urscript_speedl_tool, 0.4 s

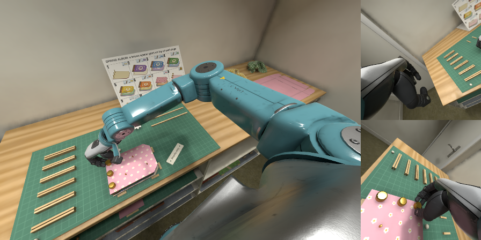R -273 462 214, 0 100 0, -100 0 -6, 14, tips 9 32 123, 24 61 125, 6 62 125. L -504 163 -102, 0 100 0, 60 0 -80, 13, tips 17 -27 107, 17 -67 108, 6 -44 74. Base. Head -37 47. Camera 518, 0 73 68, 100 0 0

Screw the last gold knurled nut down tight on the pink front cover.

speedl(in_tool([-0.003, 0.002, -0.003, 0.01, -0.01, -1.31]), a=5) # right
rq_move(203) # right
set_thumb([0.000, -0.005, 0.000]) # right
set_index([0.001, 0.008, 0.001]) # right
set_middle([0.000, 0.007, 0.001]) # right
speedl(in_tool([0.000, 0.000, 0.000, 0.00, 0.00, 0.00]), a=5) # left
rq_move(220) # left
set_thumb([0.000, 0.000, 0.000]) # left
set_index([0.000, 0.000, 0.000]) # left
set_middle([0.000, 0.000, 0.000]) # left
set_base([0.000, 0.000, 0.000])
set_head([0.00, 0.00])
